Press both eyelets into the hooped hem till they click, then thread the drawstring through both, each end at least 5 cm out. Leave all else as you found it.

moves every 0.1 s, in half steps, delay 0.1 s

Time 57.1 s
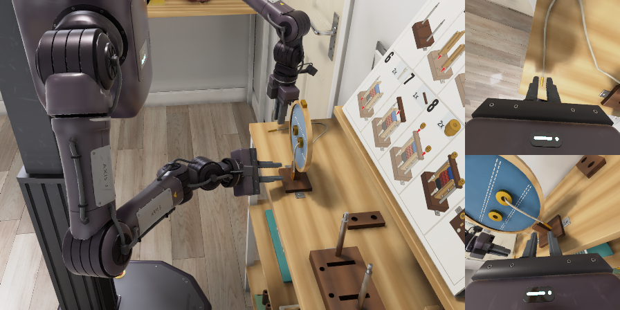C537 R530683481584532544509571430022e443645382 L535689547495600499533500406015e485586587

hold
hold
hold
hold
hold
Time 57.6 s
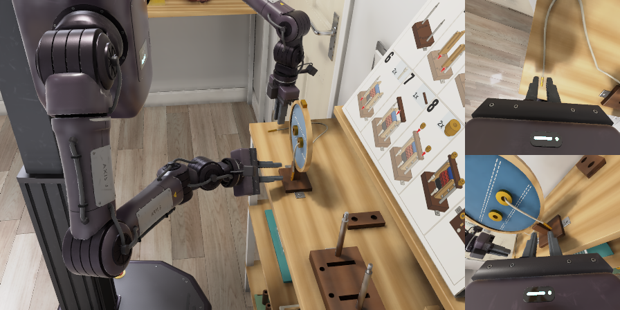C537 R530683481584532544509571430022e443645382 L535689547495600499533500406015e485586587

hold
hold
L498504497
L498512497
L496522498500502500500
L497528499
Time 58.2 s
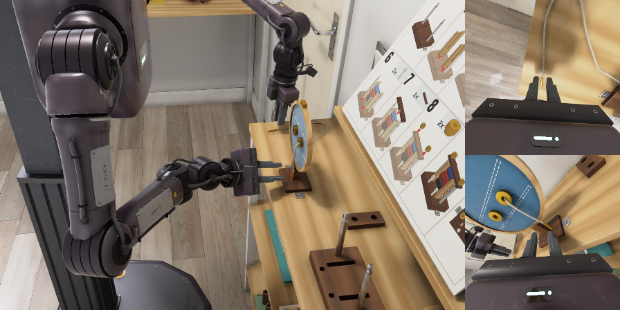C537 R530683481584532544509571430022e443645382 L535690547495600499533500406015e485587587

L497526499
L496520498
L496514498
L499506498
L499502498
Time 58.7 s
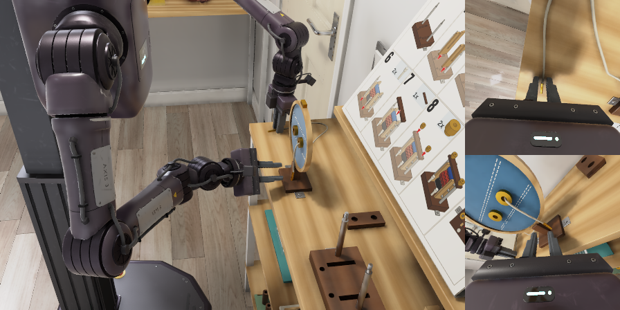C537 R530683481584533544509571430022e443645382 L534697547495600499532500405015e486590586

hold
L499502498500500500485
hold
hold
hold
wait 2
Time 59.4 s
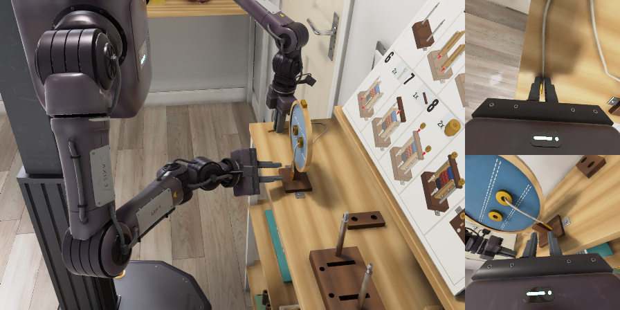C537 R530683481584532544509571430022e443645382 L534697547495600498532500405005e486590585

hold
hold
R494498499 L497496502
R491494501 L497486499
R486482509500496500500 L504470491497502499500
R486466519499494503500 L512454481493504500500
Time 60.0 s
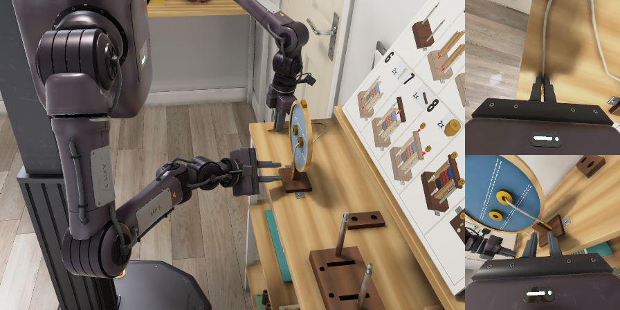C537 R529683481584533544509571430022e443645382 L534696547495600498532500405004e486589586

R492450531499492506500 L520442464485508502500
R498438542500490507500 L530436446478512502500
R504438540500490507500 L538432433473514503500
R511442533499492506500e534502512 L542434424472514504500
R517454523500494504500 L542440417472512504500
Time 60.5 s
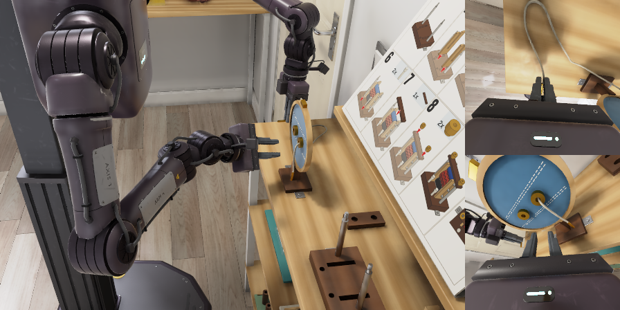C537 R528670490578537550511571430022e446645383 L541681536493598483524485404004e488586585

R519468514 L539448412476512503500e545490455
R515478505500498500500 L536456408479510501500e544490451
R509486499 L535460406482508502500
R503494498 L530466412484508501500
L523472421487506501500
